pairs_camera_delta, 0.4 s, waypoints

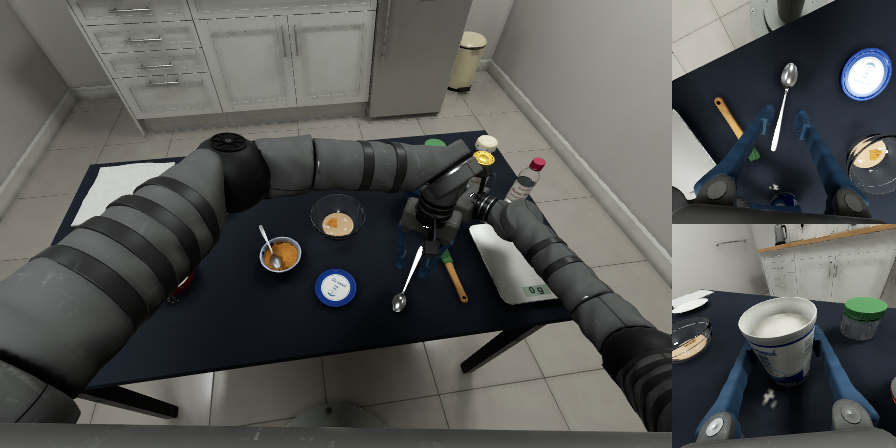R 236 -110 851, -68 -42 60, 72 -56 42, 81. L 167 91 678, -6 71 70, -91 -33 26, 33. Camera 668, 0 -60 -80

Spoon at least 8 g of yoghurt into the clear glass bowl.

R: position x=+0 y=+0 z=+0 rotation rx=-0.1 ry=+0.1 rz=+0.0 grip=-10 | L: position x=+1 y=+33 z=+47 rotation rx=+0.7 ry=+1.3 rz=+2.6
